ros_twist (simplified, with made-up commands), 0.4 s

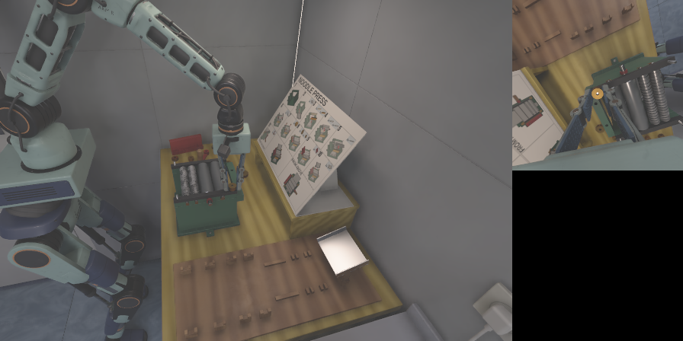R 523 -183 174, 1 0 -100, -99 15 -1, 24. Base. Camera 403 -780 700, 24 75 -62, 96 -28 4

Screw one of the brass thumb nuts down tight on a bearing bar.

twist: {linear: {x: 0.000, y: -0.002, z: 0.000}, angular: {x: 0.02, y: 0.00, z: -1.59}}
gripper: {position: 0.013}
cmd_vel: {linear: {x: 0.000, y: 0.000}, angular: {z: 0.000}}
